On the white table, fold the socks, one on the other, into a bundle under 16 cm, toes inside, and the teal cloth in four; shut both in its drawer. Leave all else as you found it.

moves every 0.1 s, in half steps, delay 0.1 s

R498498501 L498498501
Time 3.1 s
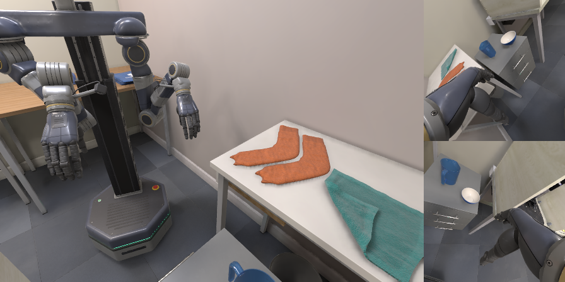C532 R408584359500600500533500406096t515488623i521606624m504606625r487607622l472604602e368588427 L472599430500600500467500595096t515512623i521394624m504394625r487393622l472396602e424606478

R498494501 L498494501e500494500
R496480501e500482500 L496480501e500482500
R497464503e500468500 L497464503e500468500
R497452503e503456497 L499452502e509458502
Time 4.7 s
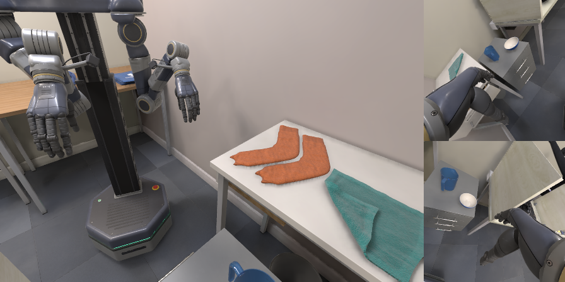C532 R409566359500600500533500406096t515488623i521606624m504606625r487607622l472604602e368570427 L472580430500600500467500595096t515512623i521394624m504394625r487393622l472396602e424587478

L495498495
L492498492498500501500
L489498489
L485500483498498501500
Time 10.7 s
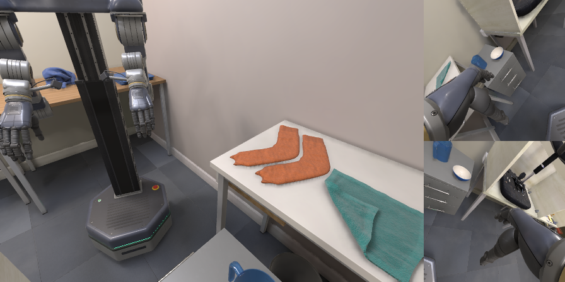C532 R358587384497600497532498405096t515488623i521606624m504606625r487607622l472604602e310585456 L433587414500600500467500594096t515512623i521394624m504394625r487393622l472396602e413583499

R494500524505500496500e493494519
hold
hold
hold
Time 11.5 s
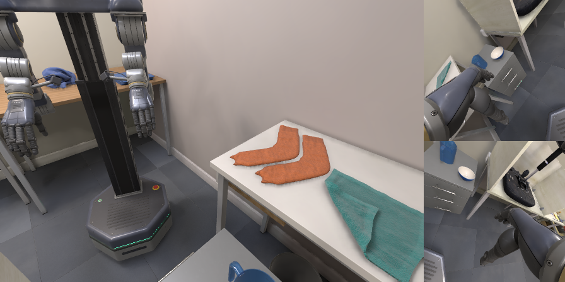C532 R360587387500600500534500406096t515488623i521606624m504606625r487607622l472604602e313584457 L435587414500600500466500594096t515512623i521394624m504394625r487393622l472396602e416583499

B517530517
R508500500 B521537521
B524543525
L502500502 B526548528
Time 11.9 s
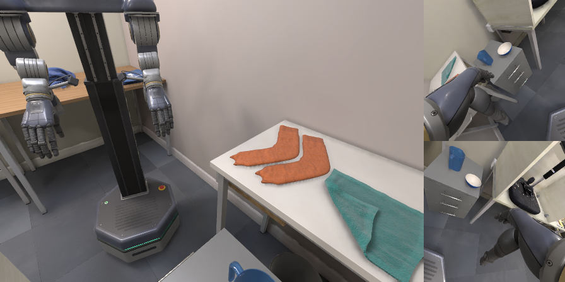C532 R378587385500600500538500408096t515488623i521606624m504606625r487607622l472604602e326584452 L452587415500600500462500592096t515512623i521394624m504394625r487393622l472396602e427583499

B528552530
B530555532
B531558534
B531559534
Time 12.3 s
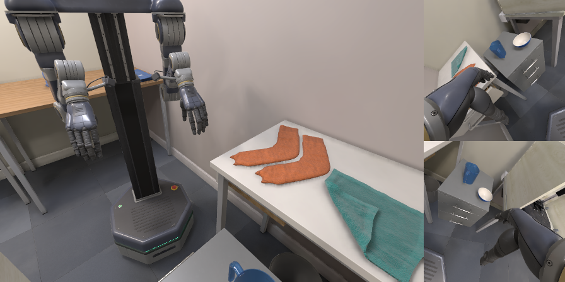C532 R412587383500600500546500411096t515488623i521606624m504606625r487607622l472604602e354584445 L483587420500600500453500589096t515512623i521394624m504394625r487393622l472396602e451583501

B532560534
B532559534
B531558534
B529555532
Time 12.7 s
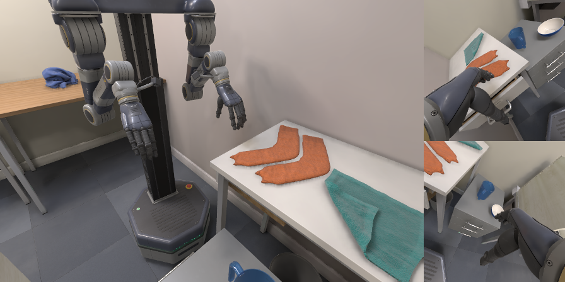C532 R452587384500600500556500417096t515488623i521606624m504606625r487607622l472604602e387584440 L518587429500600500444500583096t515512623i521394624m504394625r487393622l472396602e477583506

B528551529
B525546527
B522540524
B519534520
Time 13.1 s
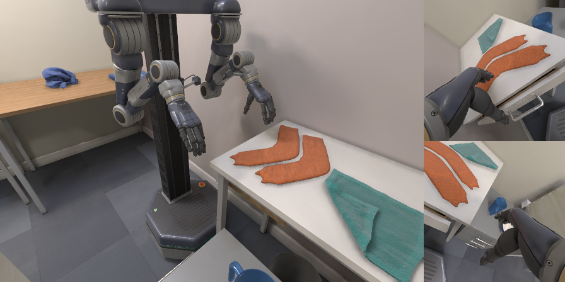C532 R486587389499600500563500422096t515488623i521606624m504606625r487607622l472604602e416584439 L548587440500600500437500577096t515512623i521394624m504394625r487393622l472396602e500583513

B516528516
B512521512
B507513508
hold
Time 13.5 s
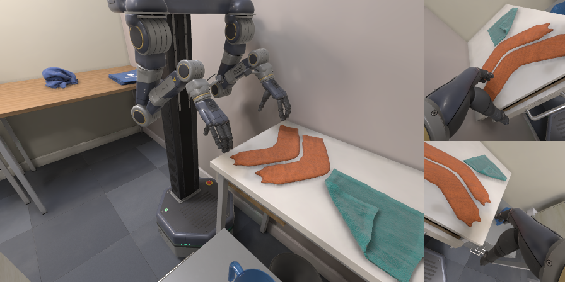C532 R507587394499600500567500426096t515488623i521606624m504606625r487607622l472604602e434584439 L565587448499600500433500574096t515512623i521394624m504394625r487393622l472396602e513583518

hold
hold
hold
hold
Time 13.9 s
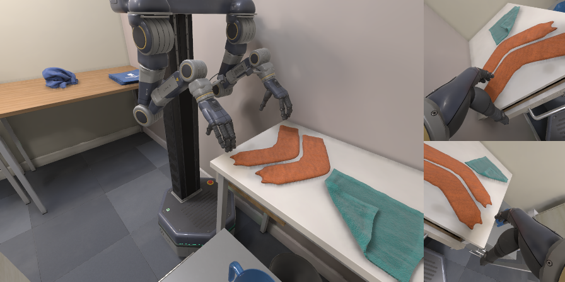C532 R506587394500600500567500426096t515488623i521606624m504606625r487607622l472604602e434584439 L565587448500600500432500574096t515512623i521394624m504394625r487393622l472396602e513583518

hold
hold
hold
hold
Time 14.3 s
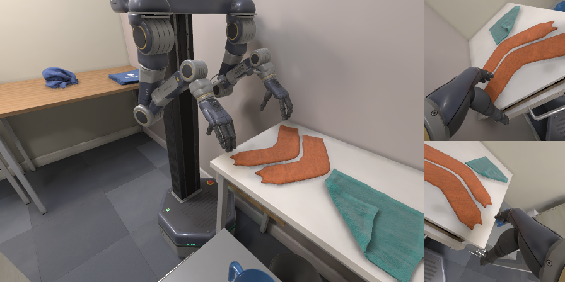C532 R507587394500600500568500426096t515488623i521606624m504606625r487607622l472604602e434584439 L566587448500600500432500574096t515512623i521394624m504394625r487393622l472396602e513583518

E494500
E472502
E441504
E408506
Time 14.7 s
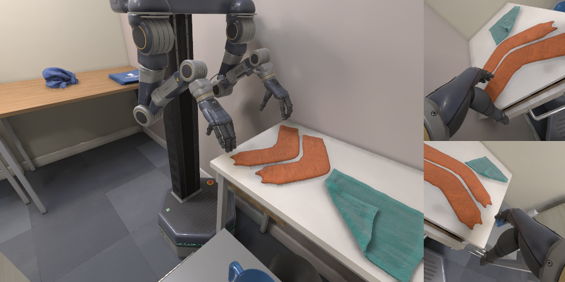C532 R507587394500600500568500426096t515488623i521606624m504606625r487607622l472604602e434584439 L565587448500600500432500574096t515512623i521394624m504394625r487393622l472396602e513583518

E384507
E373507
E379507
E401506
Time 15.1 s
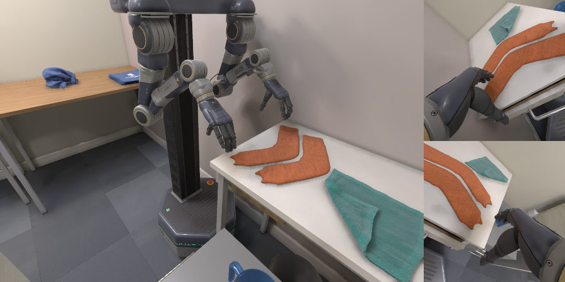C532 R507587394500600500568500426096t515488623i521606624m504606625r487607622l472604602e434584439 L565587448500600500432500574096t515512623i521394624m504394625r487393622l472396602e513583518

E435504
hold
hold
hold
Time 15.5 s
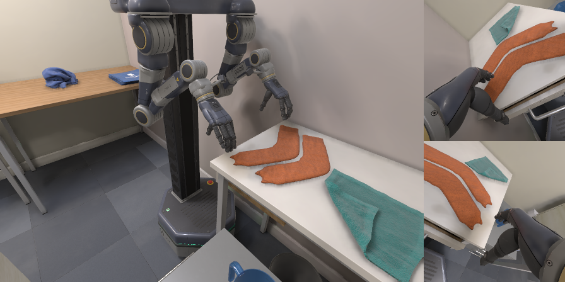C532 R507587394500600500568500426096t515488623i521606624m504606625r487607622l472604602e434584439 L565587448500600500432500574096t515512623i521394624m504394625r487393622l472396602e513583518

hold
hold
hold
R513502497t500501501i500499501m500498500r500498500l500499501 L509500492t500499500i500501500m500502500r500502500l500501501
R529504491t500510501i500490501m500490500r500490500l500493504 L521504482t500490501i500510501m500510500r500510500l500507504
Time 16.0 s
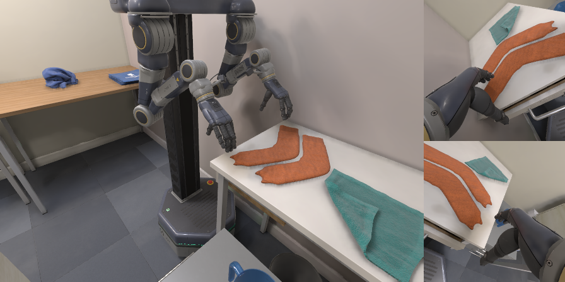C532 R507587394500600500567500426096t515488623i521606624m504606625r487607622l472604602e434584439 L566587448500600500432500574096t515512623i521394624m504394625r487393622l472396602e513583518

R552506484499500498500t500512501i500487501m500488500r500488500l500492504 L537508466499500498500t500488501i500513501m500512500r500512500l500508504
R573510477t500515501i500487500m500488500r500488500l501492504 L551510451t500485501i500513501m500512500r500512500l501508504
R584510472499500498500t500513500i500488500m500488500r500488500l501492503 L561510445499500498500t500487500i500512500m500512500r500512500l501508503
R589510471t500511500i500490500m500488500r500488500l500492503 L564510443t500489500i500511500m500512500r500512500l500508503
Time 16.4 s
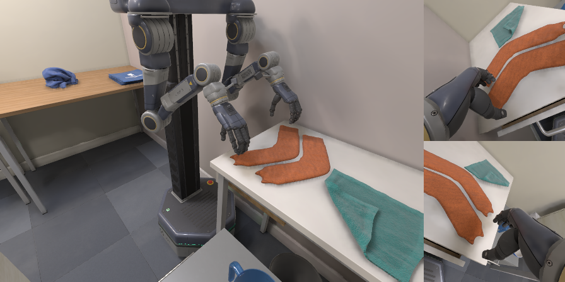C532 R523589389500600499567499426069t515505625i521588625m504591625r488591622l473594607e448588428 L577589437501600499432501574070t515495625i521411626m504410625r488409622l473406607e524587505

R590512473497500497500t500506500i500495500m500495500r500495500l500491502 L563512441497502497500t500495500i500501500m500501500r500506500l500507502
R587512473t500501500i500499500r500496500 L561512442t501483499i500507500m500504500r500504500l500507501
R582512472497502497500t500506500i500497500m500499500 L559512446497500497500t500496500i500503500m500502500l500504500
R574516473t500501500i500499500m500497500l500499500 L553516452t500487498i500509499m500507499
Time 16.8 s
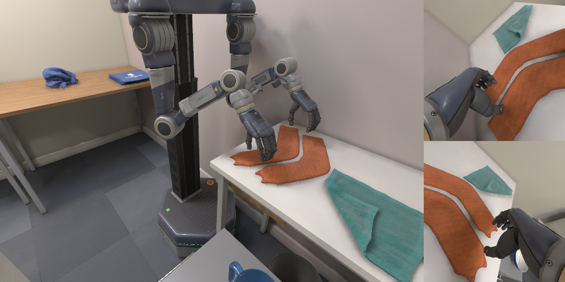C532 R540592383501600498567498426059t515510624i521583625m504585625r488584622l473585610e459587420 L590592426501600499433502574051t516483624i521418626m504415625r488417622l473415610e532588496

R557526477t500505500i500496500m500498500 L541526459t499504500i500500499m500501500
R538532480t500498500i500501500m500498500 L531532468t500507500i500497500m500501500
R524534482i500501500 L520534477t500509501
R515534484497500497500t500498500i500501500 L513532484
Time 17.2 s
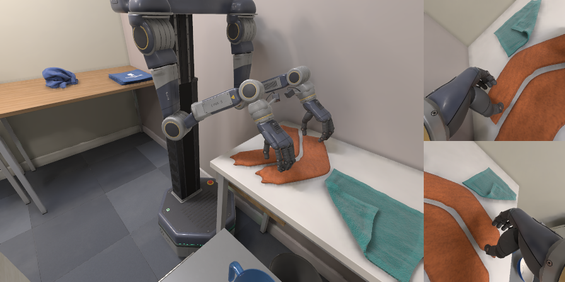C532 R553599377501600498567498426054t515513624i521582625m504582625r488582622l473584610e467585415 L599599417502600498433503574053t515486624i521419625m504418625r488417622l472415609e538587489

R508526488 L508526488
R503518492 L505516493
L500508497
hold
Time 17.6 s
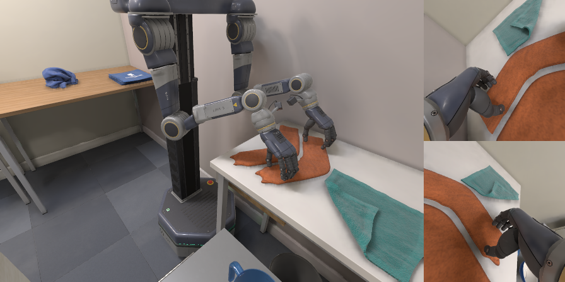C532 R555604375502600497567496426055t515512624i521582625m504582625r488582622l472584610e467586415 L601604414502600498433503574055t515488624i521418625m504418625r488417622l472415609e538587489

R498498501
L498498501
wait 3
R497498503
hold
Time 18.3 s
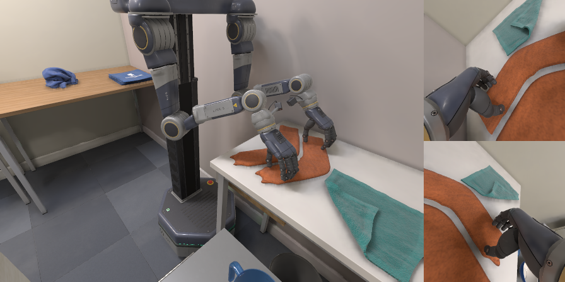C532 R555603375502600497567496426055t515512624i521582625m504582625r488582622l472584610e466586415 L601604414502600498433503574055t515488624i521418625m504418625r488417622l472415609e538587489

hold
R498498501
hold
R498500501 L498500501
R501506502 L498504504
R503512503 L500510506
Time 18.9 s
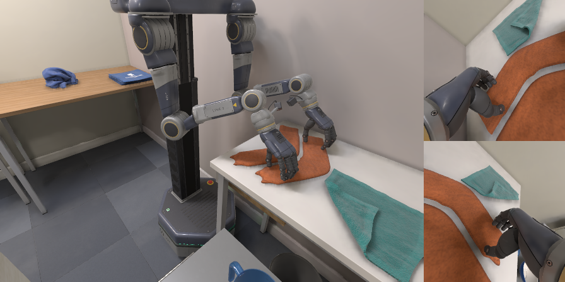C532 R555604375502600497567496426055t515512624i521582625m504582625r488582622l472584610e466586415 L601604415502600498433503574055t515488624i521418625m504418625r488417622l472415609e538587489

R500516503 L500514503
R498516501 L500514500
R497516500 L498512501
R497514500 L498512501
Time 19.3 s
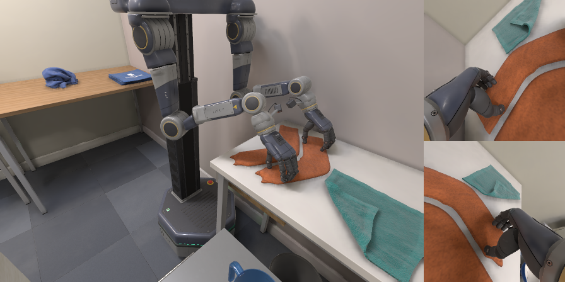C532 R555606375503600497567496426055t515512624i521582625m504582625r488582622l472584610e466586416 L601606415502600498433503574055t515488624i521418625m504419625r488417622l472415609e537587490

L500510500500500500500
R498512501500500500500 Lt500501500
R498510501
hold
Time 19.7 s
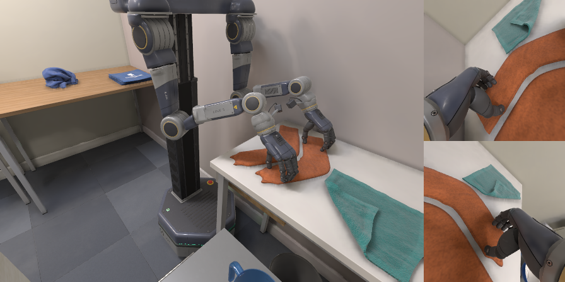C532 R555606375502600498567497426055t514512624i521582625m504582625r488582622l472584610e466586416 L601606415502600498433503574056t515489624i521418625m504419625r488417622l472415609e537587490

Rt501499501
Rt501505500i500495500m500495500r500495500l500496500 L498508501t500495500i500505500m500505500r500505500l500505500
hold
Ri500495500m500495500r500495500 Li500505500m500505500r500505500l500505500
R497508500t501505500i500495500m500495500r500495500l500497500 Lt501495500i500505500m500505500r500505500l500505500
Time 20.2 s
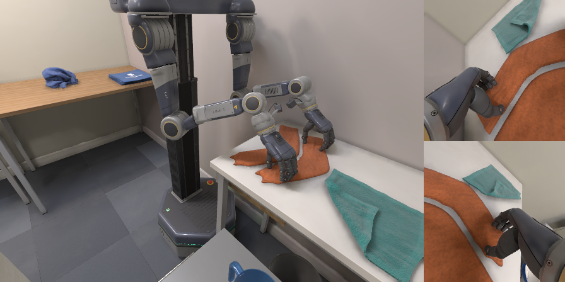C532 R555606375502600498567497426049t514513624i521577625m504577625r488578622l473580610e466586416 L601606415502600498433503574050t514488624i521423625m504423625r488422622l472420609e537587490

Ri500495500m500495500r500495500l500497500 Lt501495500i500505500m500505500r500505500l500505500
Rt501500500i500495500m500495500r500495500l500497500 Lt501499500i500505500m500505500r500505500l500505500
Ri500495500m500495500r500495500l500497500 Li500505500m500505500r500505500l500505500
R499510498i500495500m500495500r500495500l500497500 Li500505500m500505500r500505500l500505500
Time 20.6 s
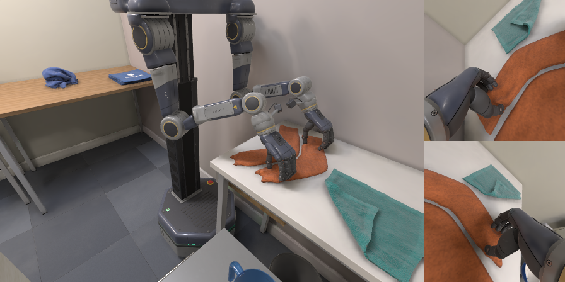C532 R555606375503600498567497426043t515513624i521571625m504571625r488571622l472577610e466586416 L601606415502600498433503574044t514488624i521428626m504429625r488429622l472427609e537587490

Ri500495500m500495500r500495500l500496500 Li500506500m500505500r500505500l500505500
Ri500495500m500495500r500495500l500496500 Li500506500m500505500r500505500l500505500
Ri500495500m500495500r500495500l500496500 Li500506500m500505500r500505500l500505500
R497508503i500494500m500495500r500495500l500496500 Li500506500m500505500r500505500l501505500
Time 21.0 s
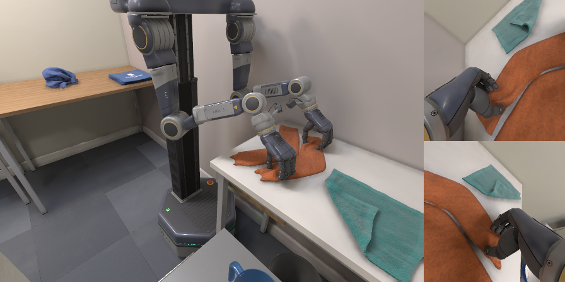C532 R555606375503600498567497426037t515512624i521565626m504565625r488565622l472572610e466586416 L601606415502600498433503574038t514488624i521435626m504436625r488435622l472433609e537587490

Ri500494500m500495500r500495500l500495500 Li500506500m500505500r500505500l501506500
Ri500494500m500495500r500494500l500495500 Li500506500m500505500r500505500l500505500
Ri500494500m500495500r500494500l500494500 Li500507500m500505500r500505500l500505500
Ri500494500m500495500r500494500l500494500 L497510503i500507499m500505500r500505500l500505500
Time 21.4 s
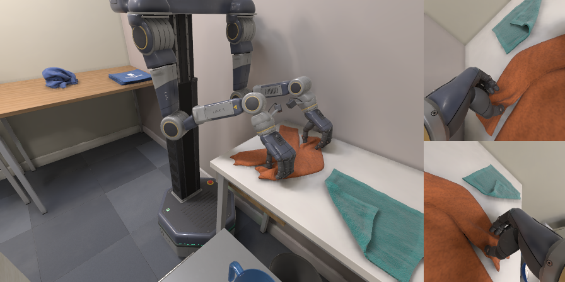C532 R555606375503600498567496426030t515513624i521558626m504558626r488558622l472566610e466586416 L601606415503600497433504574032t515488624i521441626m504442625r488441622l472440609e537587490

R497508500i500493500m500494500r500494500l500494500 Li500507499m500505500r500505500l500505500
Ri500493499m500494499r500494500l500494500 Li500507499m500505500r500506500l500505500
Ri500492498m500494499r500494500l500494500 Lm500505500r500506500l500505500
Rm500495500r500495500l501494500 L498508501i500505499m500505500r500506500l500506500
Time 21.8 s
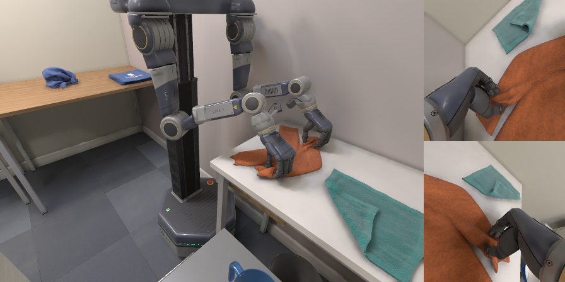C532 R555606375503600497567496426023t515513624i521550625m504551625r488550622l472558610e466586416 L601606415503600497433504574024t514488624i521450625m504448625r488448622l472446609e537587490

Rm500496500l501494500 Li500504499m500505500r500505500
Rt500510500m500501500l500493499 Lt501490500i500501500m500500499
Rt501518499i499496498m500499499 Lt501482499i499503499m500501499
R498506501t501525496i499492496m500497498 Lt502476497i499507498m500503499
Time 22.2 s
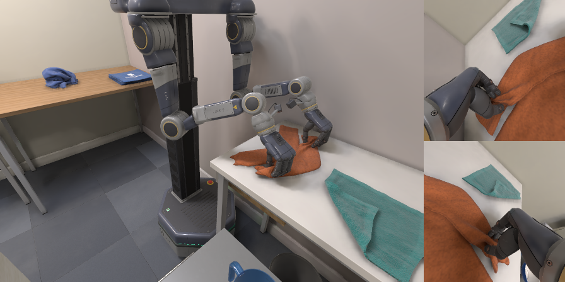C532 R555606375503600498567497426013t515519624i521546624m504549625r488547622l472550609e466586416 L601606415502600498433503574015t515482624i521453625m504451624r488453622l472451609e537587490

Rt502522496i499492496m500495498 Lt502478496i499509497m500505499
Rt502515497i499494498m500495499 Lt501484497i499508497m500506499
Lt501484497
Rt502514497 Lt501484496
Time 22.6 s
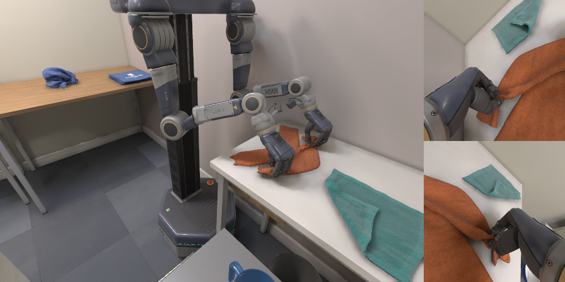C532 R555606375503600497567496426001t515529623i520545624m504545624r488547622l472549609e466586416 L601606415503600497433504574002t515472624i520455624m504455625r488453622l472451609e537587490

Rt502515496 L498508504t501483496
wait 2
R496494501 L497496505
R494480505 L494482508
R489460512 L489460512
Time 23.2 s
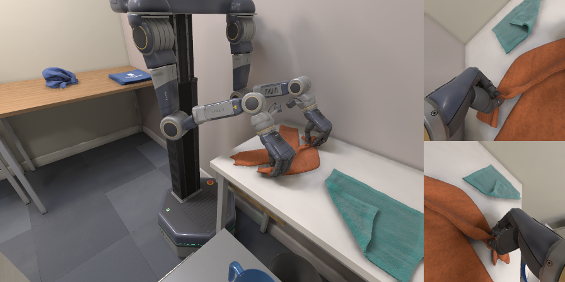C532 R555605375503600497567496426000t515530624i519545624m504545624r488547622l472549609e466586416 L601605415502600498433503574002t515472624i519455624m503454625r488453622l472451609e537587490

R481446524 L480446520t502483495
R470452539 L466452531
R464468550 L454468542
R457492555 L451492547
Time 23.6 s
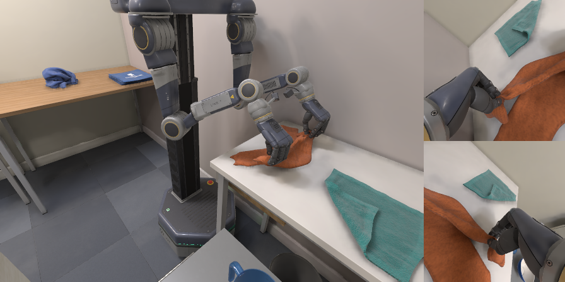C532 R551596380503600497567496426000t515530624i519545624m504545624r488547622l472549609e466586416 L597596419503600497433504574002t515472624i519455624m503454625r488453622l472451609e536587491

R456514553 L452512546
R462528545 L459528541
R469534537 L466534534
R474534528t501512497i501497498m500501499r500503500l500503501 L474532528t501485497i501503499m501500499r500497500l500497500
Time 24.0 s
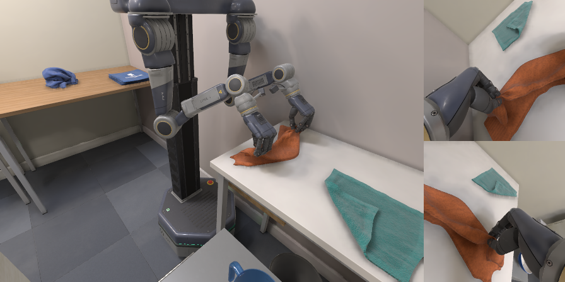C532 R542598392503600497567496426000t515530624i519545624m504545624r488547622l472549609e456588423 L587598429503600497433504574002t515472624i519455624m503454625r488453622l472451609e526588502

R480528523t501508499i501507501m500508500r500507500l500507501 L480528523t500490499i502494501m501493500r500493500l500495500
R486518515t500500501i501516503m500513501r500516500l500512500 L486518515t500498500i501488501m500487500r500485500l500485500
R491508508t500502501i500513501m501512501r500508500 L492508509t500494500i500488502r500492500l500493500
R495504504t500492501i500517500m501516501r500514500l500510500 L495504504t500505500i500482499m500486499r500491499l500489500
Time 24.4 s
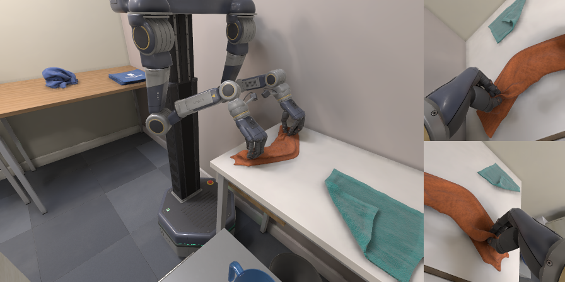C532 R538604397503600497567496426008t515533624i521556626m504555625r487558622l472558609e448588427 L582604434503600497433504574007t515468624i521447626m504444625r488443622l472441609e519586510

Ri500510499m500511500l500509500 L498502501t500507500i500485499m500489500r500491500l500492500
Rl500509500 Li500491499r500491500l500492500
Rl501505500 Li500498500l501495500
hold
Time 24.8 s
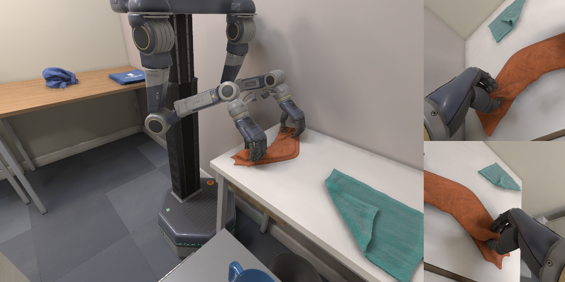C532 R538604397503600497567496426026t515526624i521568625m504568625r487568622l472568609e448588427 L582605434502600498433503574026t515473624i521431625m504432625r487434622l472432609e519586510

Rt500496500i500503500m500503500r500503500l500504500 Lt500504500i500498500m500497500r500496500l500495500
Rt500495500i500505500m500505500r500505500l500505500 Lt500505500i500495500m500495500r500495500l500494500
hold
Lt500503500
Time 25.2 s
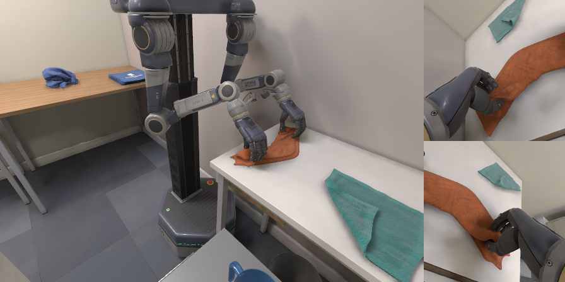C532 R537604397503600497567496426036t515522624i521572625m504572625r487573622l472575609e448588427 L582605434502600498433503574035t515478624i521428625m504428625r487427622l472425610e519586510

Rt500496500i500503500m500503500r500503500l500504500 Lt500504500i500497500m500497500r500497500l500497500
Rt500495500i500504500m500505500r500504500l500505500 Lt500506500i500496500m500495500r500495500l500495500
Li500496500
Lt500503500
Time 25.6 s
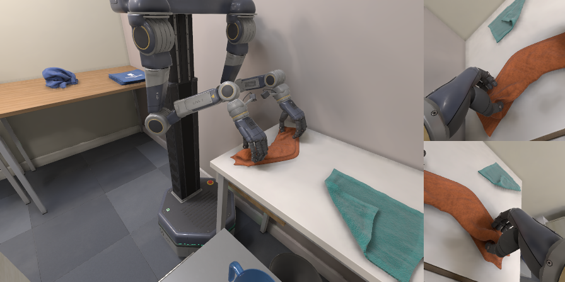C532 R537604397503600497567496426044t515517624i521576625m504577625r487577622l472579609e448588427 L582605434502600498433503574045t515483624i521423625m504423625r487423622l472420610e519586510

Rt500497500i500503500m500502500r500503500l500502500 Lt500503500i500497500m500498500r500497500l500498500
Rl500502500 Lr500498500
hold
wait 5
R498492501500494500500t500495500i500504500m500505500r500504500l500504500 L498490501
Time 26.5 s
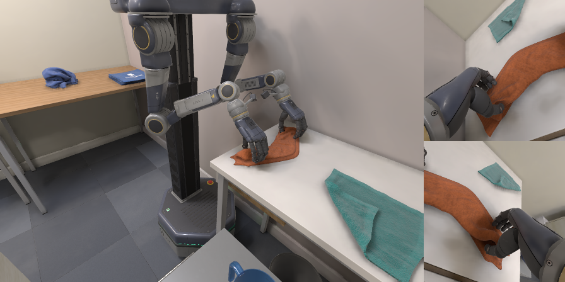C532 R537604397503600497567496426050t515514624i521579625m504579625r487580622l472582609e448588427 L582605434502600498433503574050t515486624i521421625m504421625r487420622l472418610e519586510

R500482500500486500500t500496500m500504500 L498480501
R500472500500478500500t500493500i500507500m500507500r500507500l500506500 L498468501
R501466502500470500500 L497460503
R505468503500466500500 L494462508
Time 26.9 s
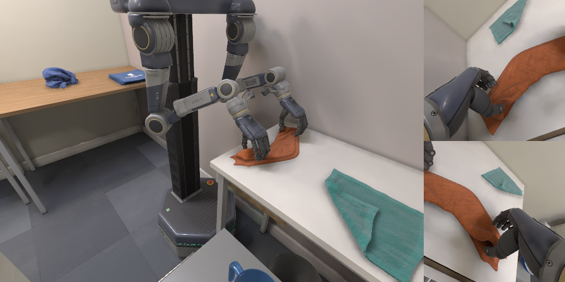C532 R538600397503600498576496435061t515509624i521585625m504585625r487586622l472588609e449588427 L582599435502600497433504574050t515486624i521421625m504421625r487420622l472418610e521587507

R512476505500464500500 L489472512
R519486507500462500500 L484484519
R525492508500462500500 L481492524
R526496509500462500500 L481496527
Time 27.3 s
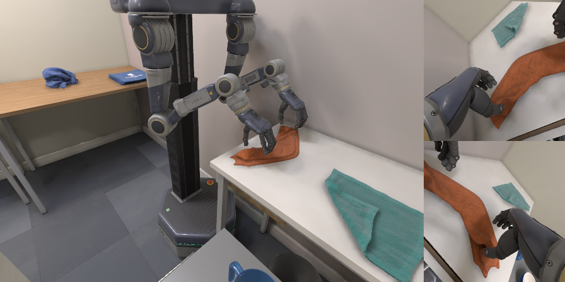C532 R541596398503600498591497459065t515507624i521587625m504587625r487588622l472589609e454588424 L579594438503600498433504574050t515486624i521421625m504421625r487420622l472418610e519586509

R528498508500464500500 L481498524
R528498508502464499500 L480498525
R526498509502462499500 L480498525
R526498509500462500500 L480498525
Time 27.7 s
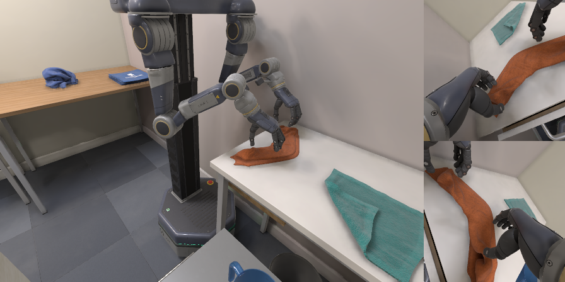C532 R547595399503600500599497483065t515507624i521587625m504587625r487588622l472589609e458587421 L576594443502600497433504574050t515486624i521421625m504421625r487420622l472418610e515585513

R529498509500464500500 L481498527
R529498509500464500500 L481498527
R528498511500462500500 L480498525
R526498509502462499500 L480500525
